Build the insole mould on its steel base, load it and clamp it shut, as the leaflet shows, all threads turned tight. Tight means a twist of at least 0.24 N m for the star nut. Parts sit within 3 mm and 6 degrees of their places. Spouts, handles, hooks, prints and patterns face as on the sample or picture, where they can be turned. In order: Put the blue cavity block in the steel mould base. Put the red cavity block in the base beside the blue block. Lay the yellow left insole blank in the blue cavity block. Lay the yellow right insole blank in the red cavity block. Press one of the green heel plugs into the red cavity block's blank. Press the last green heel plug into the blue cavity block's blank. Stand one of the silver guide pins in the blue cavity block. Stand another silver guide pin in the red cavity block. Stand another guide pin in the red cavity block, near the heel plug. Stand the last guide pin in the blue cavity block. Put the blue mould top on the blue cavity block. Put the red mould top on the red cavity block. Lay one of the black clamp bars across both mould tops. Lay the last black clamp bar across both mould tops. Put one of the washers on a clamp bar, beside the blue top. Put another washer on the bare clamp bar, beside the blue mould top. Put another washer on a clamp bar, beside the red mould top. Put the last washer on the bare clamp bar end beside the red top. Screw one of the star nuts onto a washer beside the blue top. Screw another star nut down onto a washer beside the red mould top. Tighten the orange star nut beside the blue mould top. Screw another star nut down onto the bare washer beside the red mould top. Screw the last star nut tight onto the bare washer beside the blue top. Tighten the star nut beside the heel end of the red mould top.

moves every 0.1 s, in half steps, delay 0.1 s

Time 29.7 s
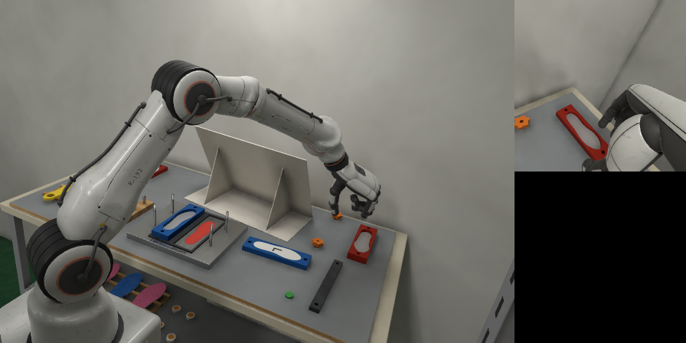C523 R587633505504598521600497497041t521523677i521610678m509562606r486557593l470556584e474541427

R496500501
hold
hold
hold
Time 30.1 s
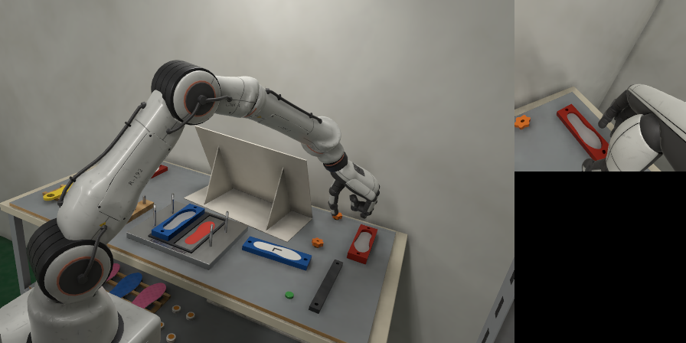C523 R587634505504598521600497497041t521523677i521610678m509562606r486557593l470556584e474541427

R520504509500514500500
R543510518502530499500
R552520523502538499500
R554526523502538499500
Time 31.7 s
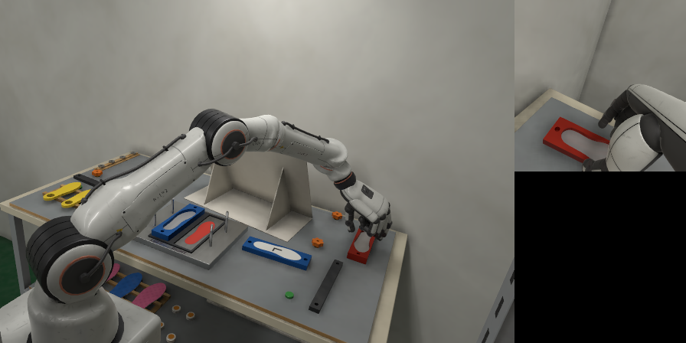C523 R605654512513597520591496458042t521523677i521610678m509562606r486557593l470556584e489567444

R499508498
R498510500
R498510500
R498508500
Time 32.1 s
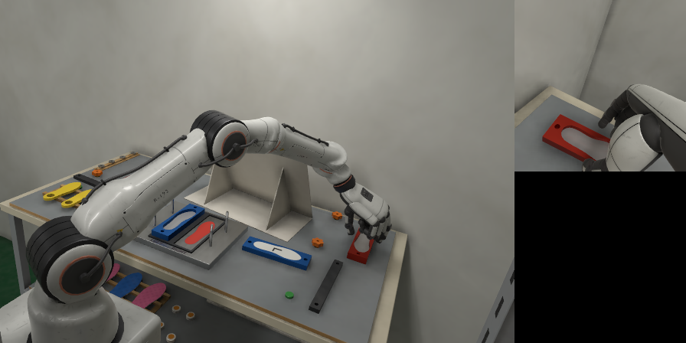C523 R605656512513597519591496458042t521523677i521610678m509562606r486557593l470556584e489568444

R499508498
R499508498
R498508500
R498508500
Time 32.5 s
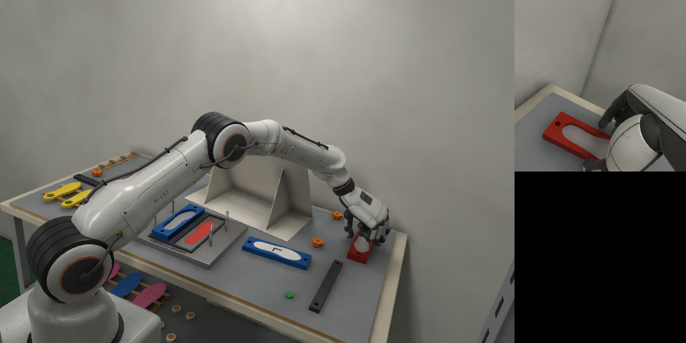C523 R605659512513597520591496458042t521523677i521610678m509562606r486557593l470556584e490568445

R498508500
hold
hold
hold
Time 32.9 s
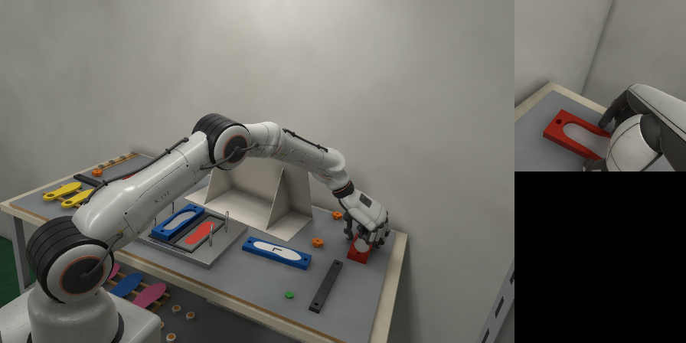C523 R605660512513597520591496458042t521523677i521610678m509562606r486557593l470556584e490569445

hold
hold
R499496498
hold
R499496498
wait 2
Rt500506500i500495500
Rt500512500i500489500
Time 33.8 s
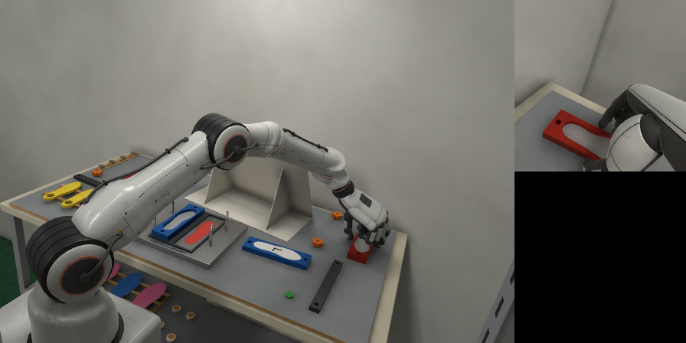C523 R605660512513597520591496458040t521524677i521609678m509562606r486557593l470556584e490569445

Rt500501500i500497500
Rt500505499i500496499m500500498r500500499l500500499
Rt501513497i501488497m500500496r500500496l500500497
Rt502523496i503479496m500499495l501500496
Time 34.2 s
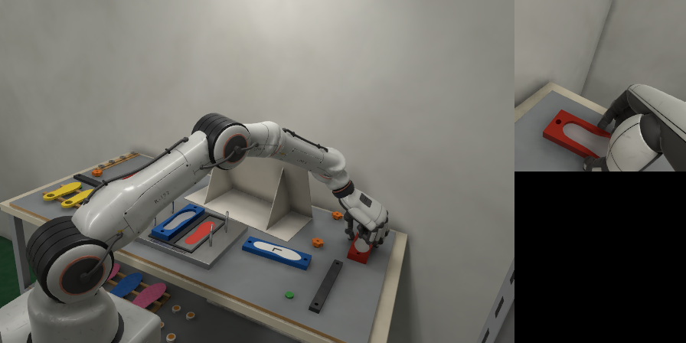C523 R605660512513597520591496458033t521529676i521604677m509562604r486557592l470556583e490569445

Rt502522496m500500495r500500496l501501496
Rt502524495i503478495m500500495r500500496l501501496
Ri502477495m500500496r499500496
Rm500500496r499501496l500501497
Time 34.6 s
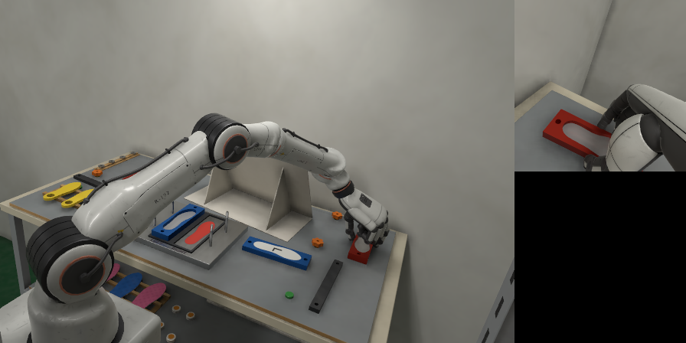C523 R606660512513597520591496458031t521530676i522603678m509561597r486557586l470557578e490569445

Rm500500496r500501496l500501497
R498482500500498498500m500500496r500501496l500501497
R498454500500496498500m500500496r500501496l500501497
R495422497500488498500
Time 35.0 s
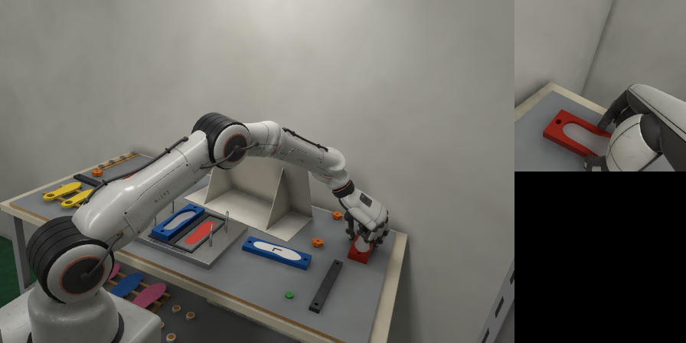C523 R605657512514597520591495459031t521530676i521603678m509562592r486558582l469558574e489567444

R486398490500478500500m500501497r499502498l500501498
R479404485500468500500
R475418484502464500500m500502498r499502499l500501499
R472438481501462502500
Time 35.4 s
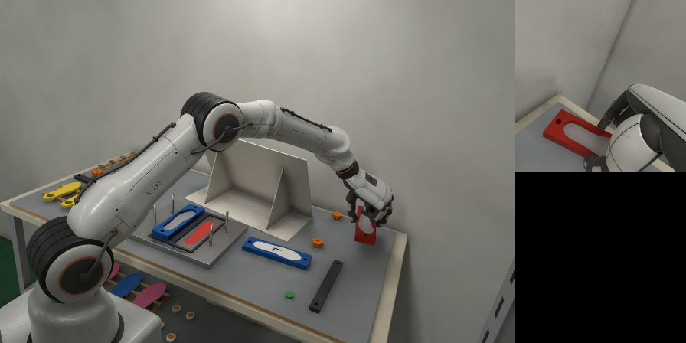C523 R601639510509597522598495480032t521530676i521603678m509563589r485560580l469559572e484553436

R466446480500462500500
R461452474500462500500
R455458473501462502500
R454464471501464502500
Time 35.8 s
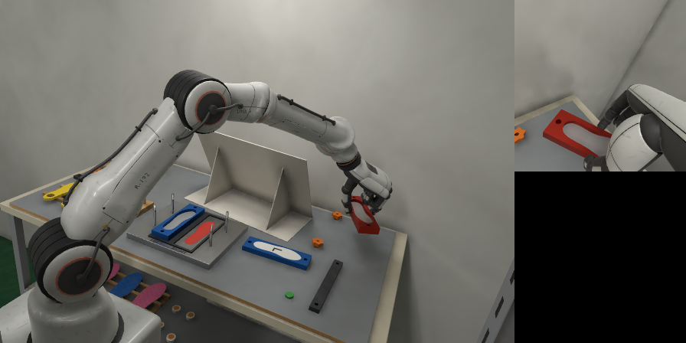C523 R593630506502597523600496508032t521530676i521603678m509564589r485560580l468560572e477543426

R449472472502464500500
R446480469502462500500
R446486469500462502500
R444488466500462502500
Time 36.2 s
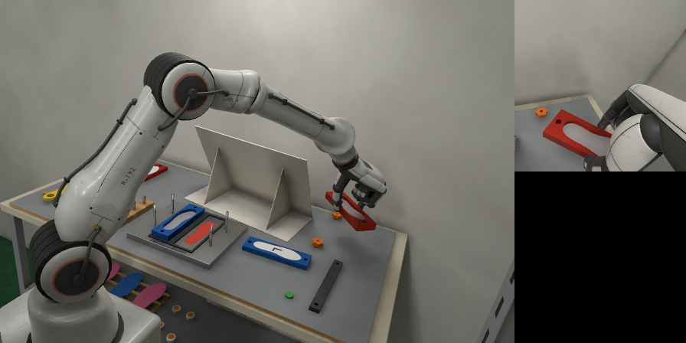C523 R582626500497597523593495536032t521530676i521603678m509564589r485560580l468560572e470536417

R444492468501462504500
R443494470501462504500
R444496475501462502500
R442494476501460502500
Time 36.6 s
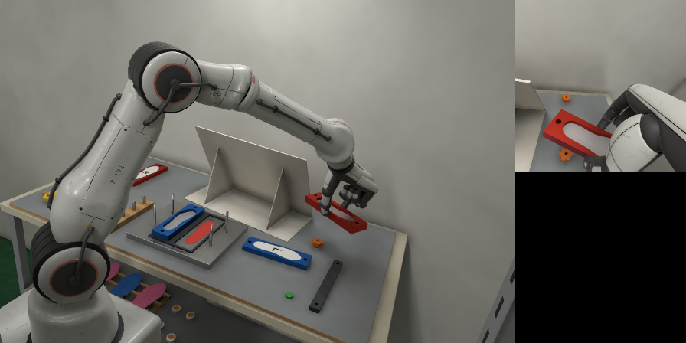C523 R569626494490597521580495560032t521530676i521603678m509564589r485560580l468560572e466532412

R440496478501462504500
R439496481499462504500
R438496483499462504500
R438494485501460504500
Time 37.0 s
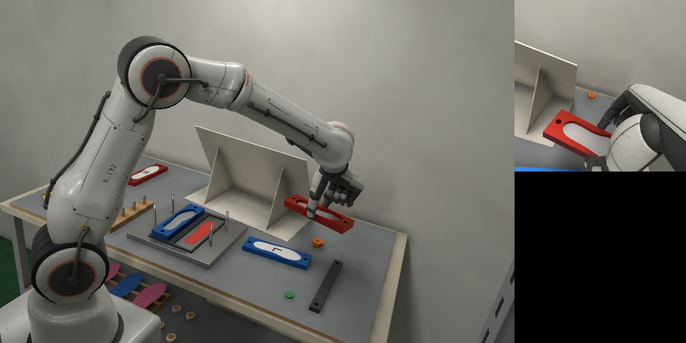C523 R556626490485598516560496580032t521530676i521603678m509564589r485560580l468560572e463530408

R437496487501462504500
R434496491499460504500
R433494495500462502500
R433496497499462504500
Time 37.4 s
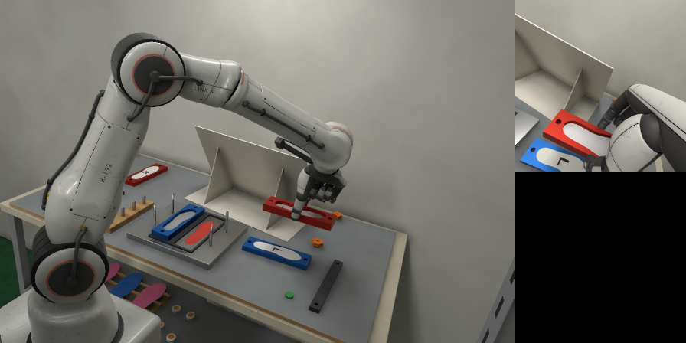C523 R541625487481598510531496595032t521530676i521603678m509564589r485560580l468560572e461529407

R433498499499460504500
R436496503499462504500
R435496505499462504500
R435496507499462504500
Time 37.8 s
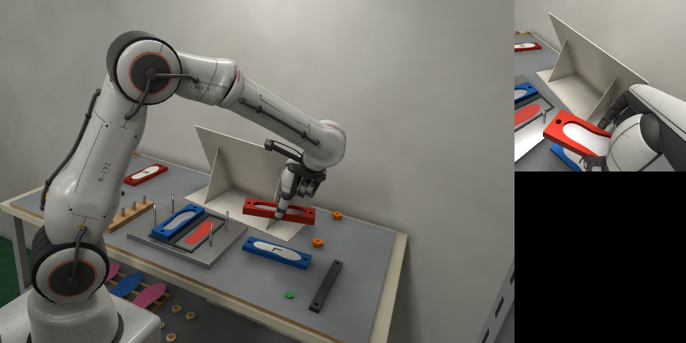C523 R528626488479598504503497600032t521530676i521603678m509564589r485560580l468560572e460529408

R436496512499462504500
R435496514499460504500
R435496515499462504500
R434496517499462504500
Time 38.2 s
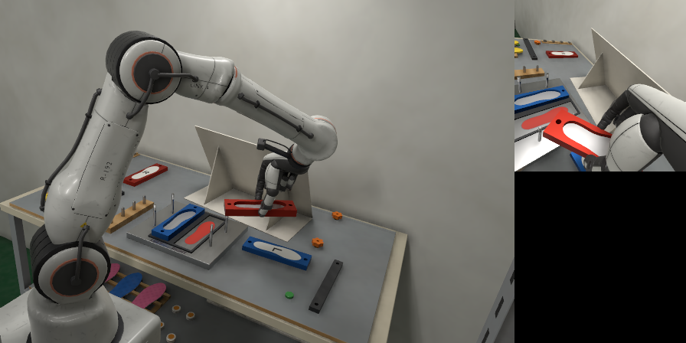C523 R514626491479598497475497597032t521530676i521603678m509564589r485560580l468560572e459529410

R436496520499462504500
R438498520499462504500
R438502520499462504500
R436504520499462504500
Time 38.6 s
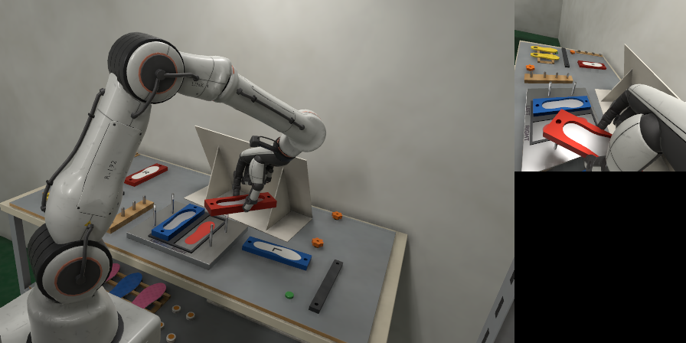C523 R501626495480598491448497586032t521530676i521603678m509564589r485560580l468560572e459530415

R438508520499462504500
R440514521500462502500
R442520519500464502500
R445526516500464502500
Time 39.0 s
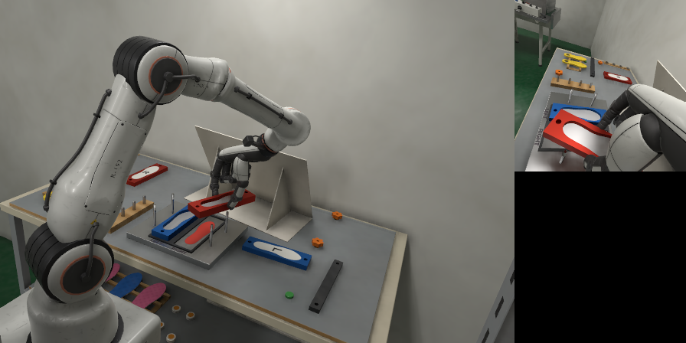C523 R490630499483597486429498570032t521530676i521603678m509564589r485560580l468560572e460532422

R447534514500462502500
R454550514500464502500
R460570511500466502500
R471574508500474502500
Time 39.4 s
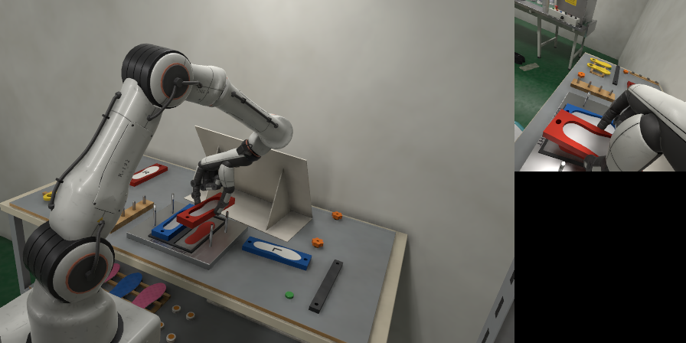C523 R480642503487597481412498548032t521530676i521603678m509564589r485560580l468560572e462537431

R485566503500486500500
R494542499502496500500
R499514498
hold
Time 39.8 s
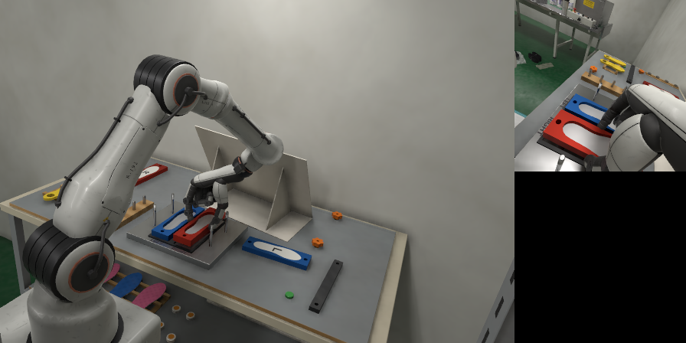C523 R478653503488597480409497542032t521530676i521603678m509564589r485560580l468560572e464541436

hold
hold
R500496498501500502500
R503496497503500507500
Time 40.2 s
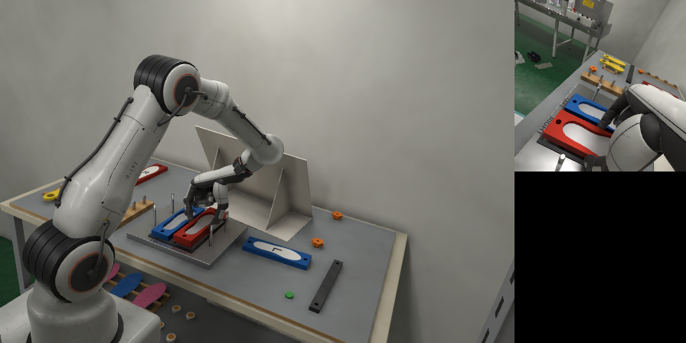C523 R478652503487597481409496542032t521530676i521603678m509564589r485560580l468560572e464541436

R503496497504498509500
R502498499504498509500
R502500499503500507500
R502502499
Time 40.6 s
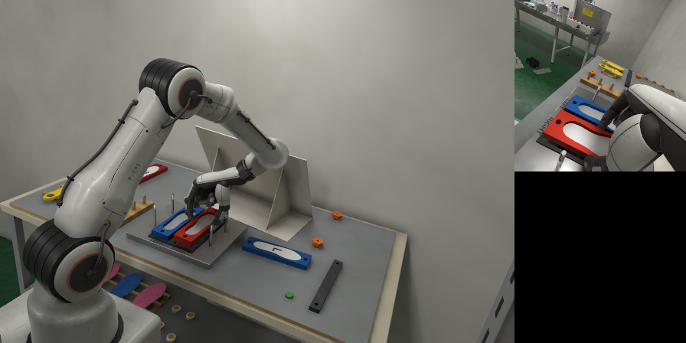C523 R479653503481597483409490541032t521530676i521603678m509564589r485560580l468560572e467543437

R501502496500500502500
R501502496
R503500497
R502498499499500498500
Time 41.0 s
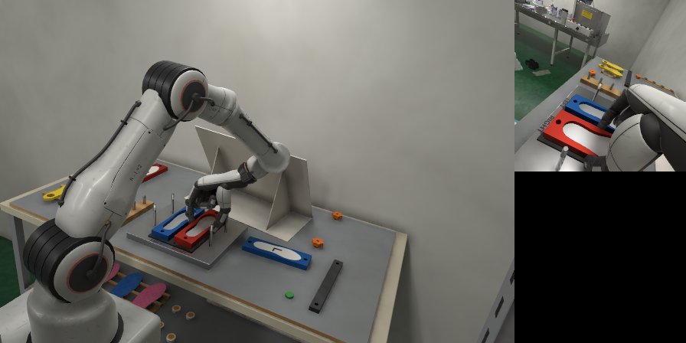C523 R479654503481597483410489541032t521530676i521603678m509564589r485560580l468560572e467544437

R500498498499500496500
R499498498499500494500
R499498498499500496500
hold
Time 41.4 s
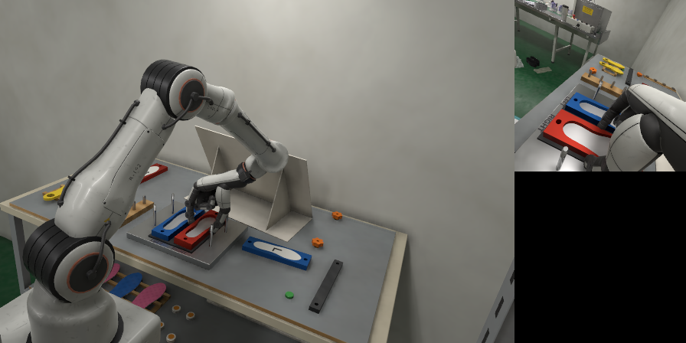C523 R479655503483597482409492541032t521530676i521603678m509564589r485560580l468560572e466543437

hold
hold
Rt498484499i500499500l502500500
Rt498481499i500500501
Rt498481499i500499500
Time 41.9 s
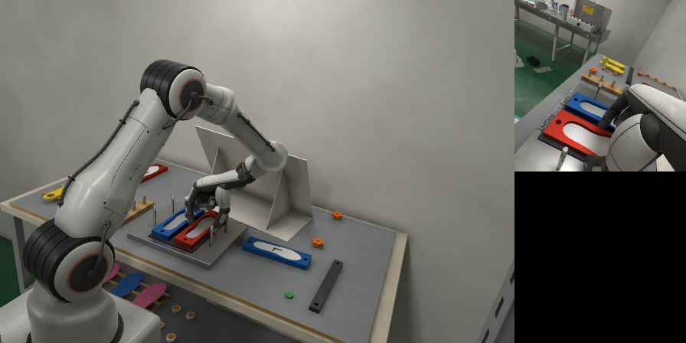C523 R479655503483597482409492541037t520525676i521604678m509564589r485560580l469560572e466543437

R500500498t499491500i500499500
Rt500503500
Rt500507501
Rt501507501
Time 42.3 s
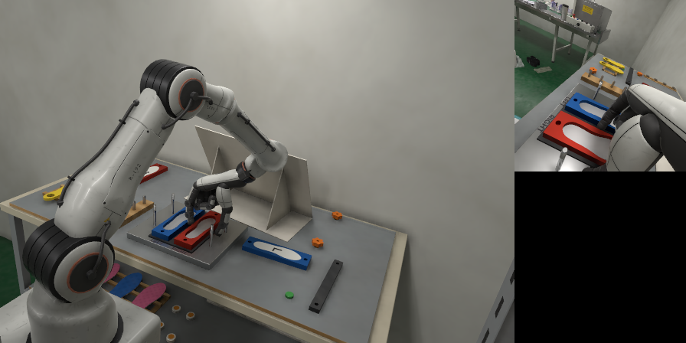C523 R479655503483597482409492541048t519515676i521605678m509564589r485560580l469560572e466543437

hold
Rt500502500
Rt500501500
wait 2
R500486498
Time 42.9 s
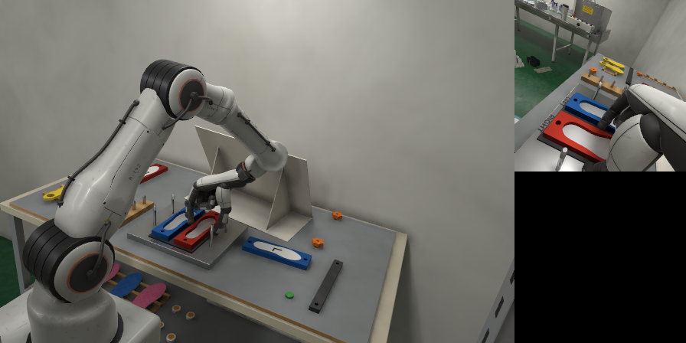C523 R479654503483597482409492541044t519519676i521605678m509564589r485560580l469560572e466543437

R500474498
R500468498
R500474498
R499484498t500501500
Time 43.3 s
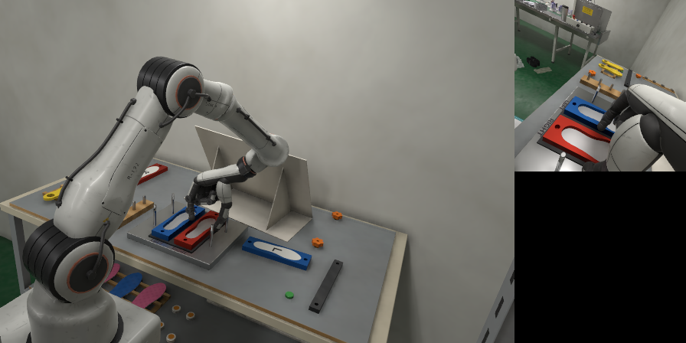C523 R479649503484597482409492541043t519519676i521604678m509564589r485560580l469560572e465541436

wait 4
R500498498
hold
R500500498
R500500498
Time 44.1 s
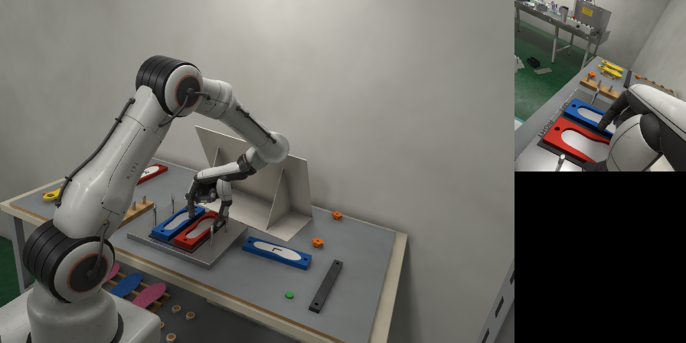C523 R479649503484597482409492541043t519520676i521604678m509564589r485560580l469560572e465541436

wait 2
Rt500499500i500502500l500501500
Rt500492502i499513502m500499502r500500501l500501500
Rt502484502i500524502m500499507r501498503l500499502
Rt502472500i501536499m500501510r501497509l501497504
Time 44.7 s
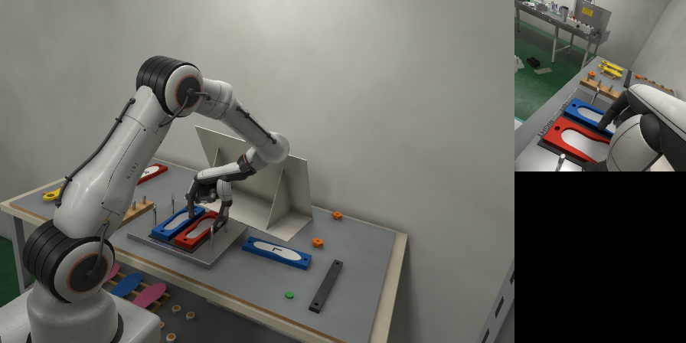C523 R479649503484597482409492541057t520512678i520617680m509563591r486560581l469560573e465541436

Rt502478499i501531496m500501511r501498506l501497508
Rt501485498m500500509r500499504l500497509
Rt500491498m500498506r500500503
Rm500498504r499500503l501499504
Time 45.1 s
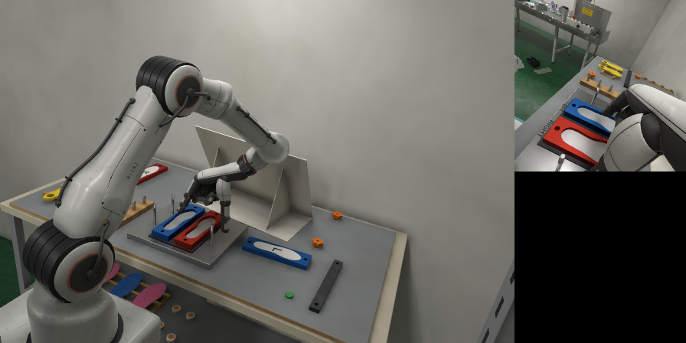C523 R479649503484597482409492541096t522487676i521645677m509563604r486557588l469556583e465541436

Rr499500503l501500502
Rr500500503
Rr500500503
Rr500500503
hold
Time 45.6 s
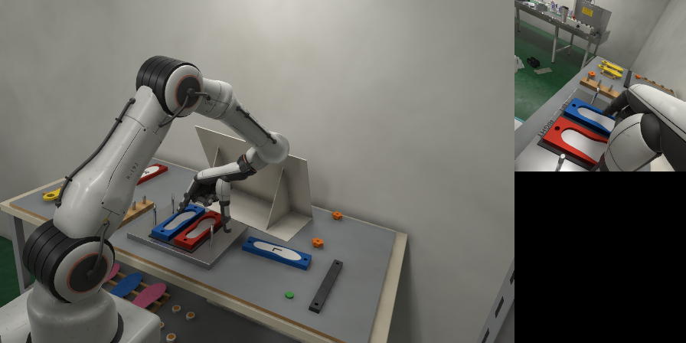C523 R479649503484597482409492541099t521484675i521645677m509561606r486557593l470556585e465541436

hold
R499484498t500508502i500495501
R496468499t500514502i500490501
R480456506500500498500t500514501i500490500
R462454512i500493499
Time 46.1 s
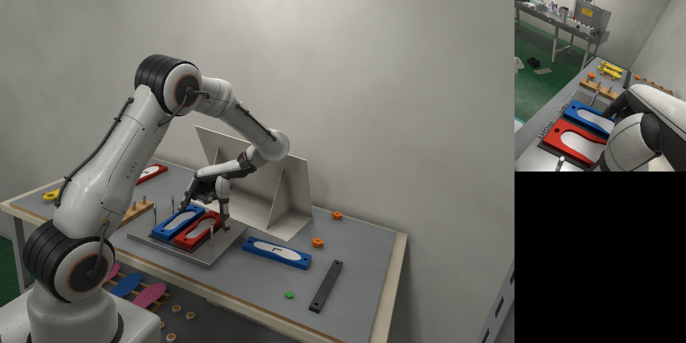C523 R478643504484597482409493541081t521496678i521634679m509561606r486557594l470556585e463539434

R447460516502500499500i500492499
R438470518504500499500t500503499i500489500
R434480519503500497500t500509500i500489500
R431486521503500497500t500512500i500488500
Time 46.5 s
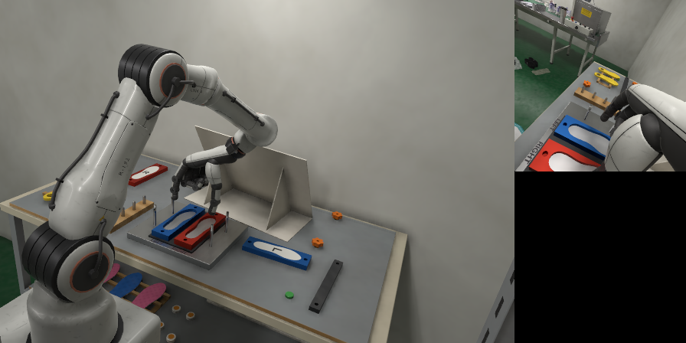C523 R467637507486598483409494541070t521501677i521624678m509561606r486557594l470556585e455535431

R432490519504500499500t500511500i500489496
R432492519504500499500t500510500i500488490
R429496520504502499500t500510498i501488481
R429496522505502497500t500510493i502489483
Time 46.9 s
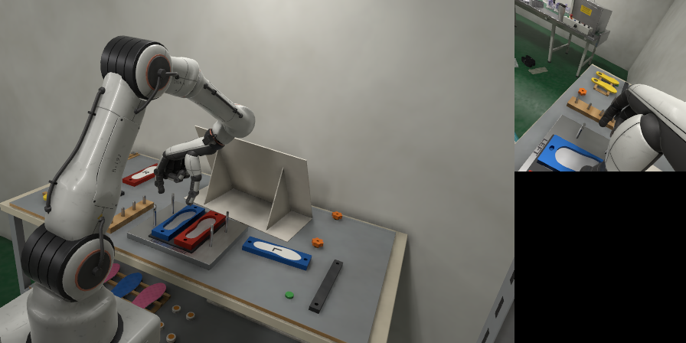C523 R452636513488598485409495541048t521516677i522608671m509561606r486557594l470556585e449533430

R432498519507500497500t500510486i501497491
R431498521t501508484i501497497
R431498521506500499500t500504491
R434498519505502497500t501505491
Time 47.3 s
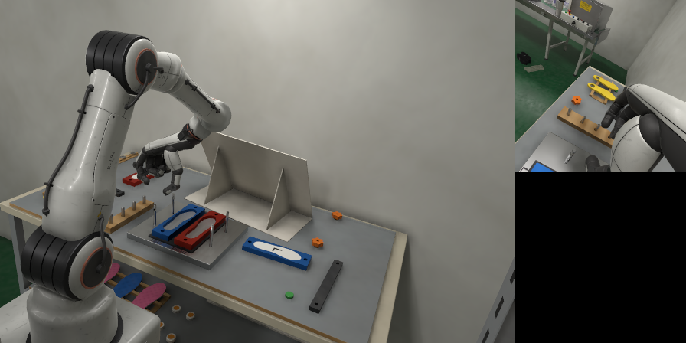C523 R437636518490599487409496541031t522529661i523600657m509561606r486557594l470556585e444531429

R432498519505502497500
R431498521506500499500t501504496
R431498521506500499500t501503499
R431496521507502497500t500500502i500497499m500500499
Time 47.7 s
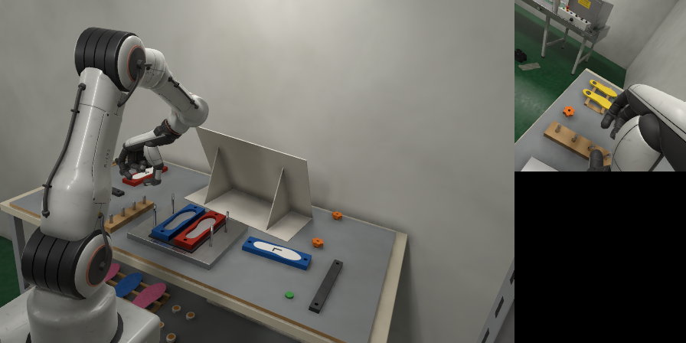C523 R420636524493599490409497541025t523534655i524598657m509561606r486557594l470556585e439531430

R431496521t500504501i501493498m500500496r500500497l501500498
R434498519504500499500t500501499i500500499m500501500r499500500l501500500
R433500521507500497500i500502500m500500501r500500501
R434500519507500497500i499504501
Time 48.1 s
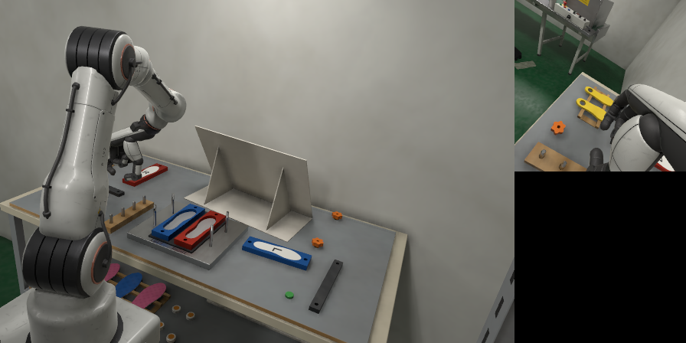C523 R407636529495600492409499541022t523536655i524595655m509562604r486557593l470556584e434531431

R434500519
R433504521504500499500
R433510521507502497500
R436516520507502497500
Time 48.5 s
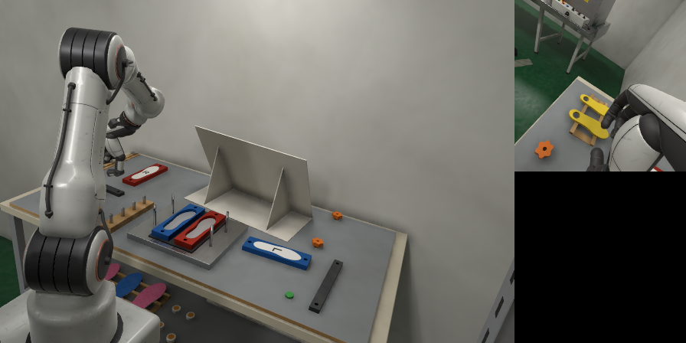C523 R390637535498600495409500542023t523535654i524598656m509562605r486557594l470556585e429533434

R441524517506500499500
R443534517506500499500
R449546515505500497500
R460552511504500499500
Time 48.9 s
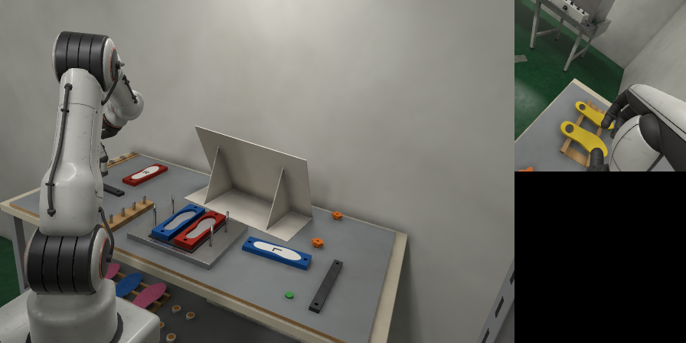C523 R379643539500600498409501542023t523535654i524598656m509562605r486557594l470556585e424536439

R476558507504500499500
R489560504
R496550499
R500534498
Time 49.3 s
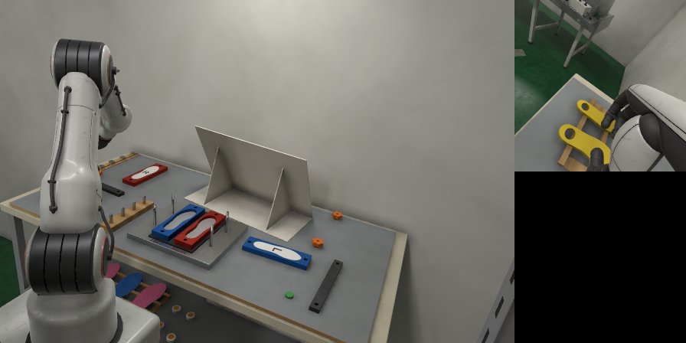C523 R374657541501600499409502541023t523535654i524598656m509562605r486557594l470556585e422540445

R502514499
R502504499
hold
hold
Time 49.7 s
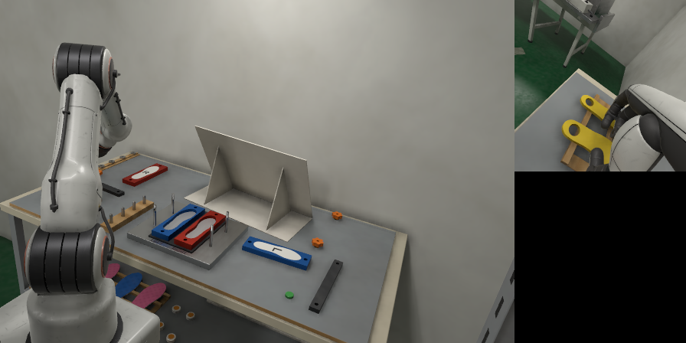C523 R374659541501600500409501541023t523535654i524598656m509562605r486557594l470556585e422541446

R500500498502500500500
R500504498504500501500
R500508498504498501500
R500508498
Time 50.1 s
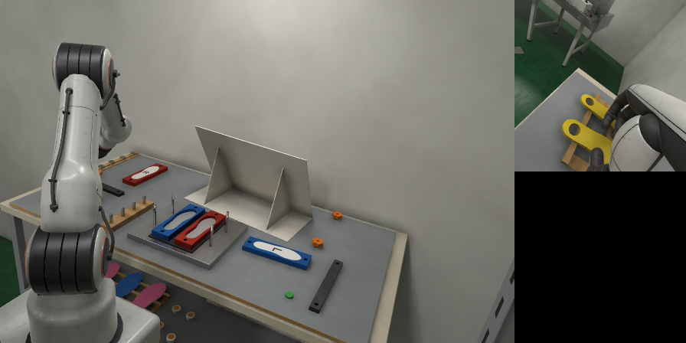C523 R374661541500600501409500541023t523535654i524598656m509562605r486557594l470556585e422541446

R502508499
R502508499
R501508496
R501506496
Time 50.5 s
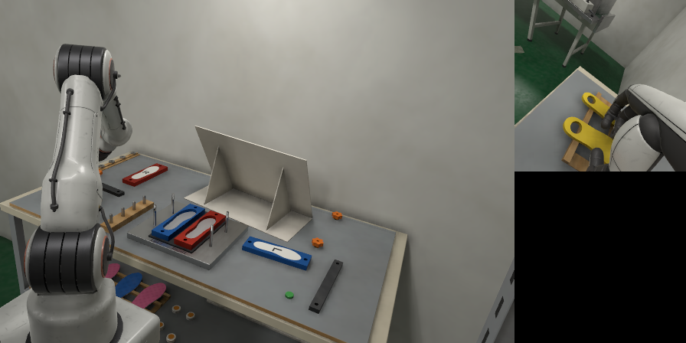C523 R374663541500600502409500541023t523535654i524598656m509562605r486557594l470556585e421542447

R500506498
hold
hold
hold
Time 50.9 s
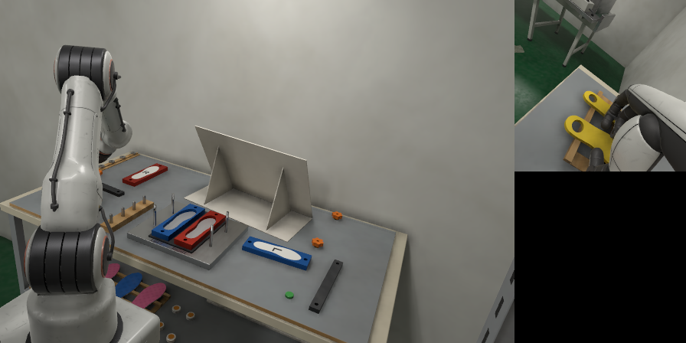C523 R374664541500600502409500541023t523535654i524598656m509562605r486557594l470556585e421542447

hold
Rt501503500i500499500
Rt501507500i501495500
Rt501506500
R501496496i500495500
Rt500498499i500499499r500500499
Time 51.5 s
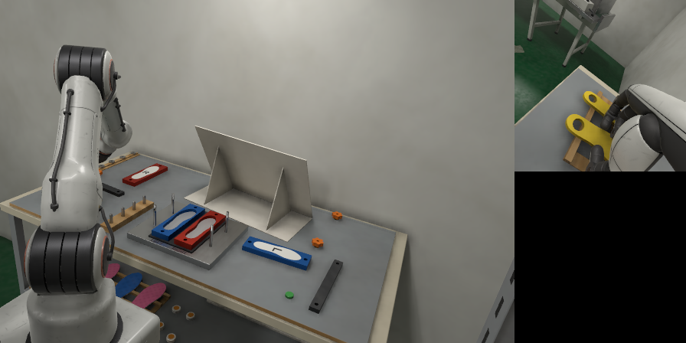C523 R374664541500600502409500541018t524540655i524595657m509562605r486557594l470556585e421542447

Rt500502498i501496498m500500497r500500497l500500498
Rt500505498i501493497m500499495r500500496l500500496
Rt500507498r500500496l501500496
Rt501509498i501492498m500500495r500500496l501501496
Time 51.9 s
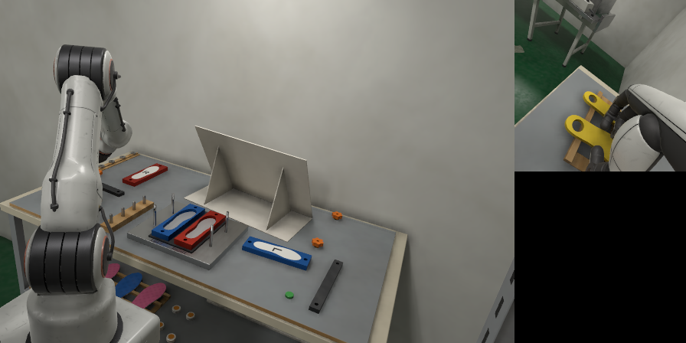C523 R374664541500600502409500541018t524539654i524594656m509561600r486557590l470556581e421542447

Rm500500495r500500496l501501496
Rr500501496
Ri501491496m500500496r500501496l500501497
Rm500500496r500501496l500501497
